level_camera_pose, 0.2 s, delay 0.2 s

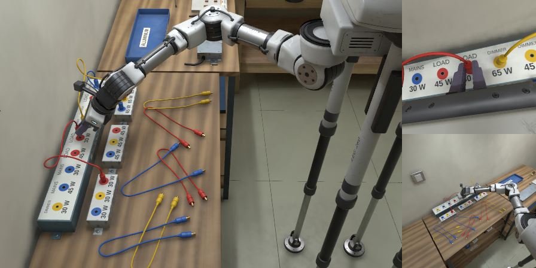R -379 896 972, -65 76 3, 3 -1 100, 14. Base. Camera 1804, -1 69 73, 100 1 0
R405724493435576503503499600014 B500500500

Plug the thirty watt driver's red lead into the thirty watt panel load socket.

R405727493435576502503499600000
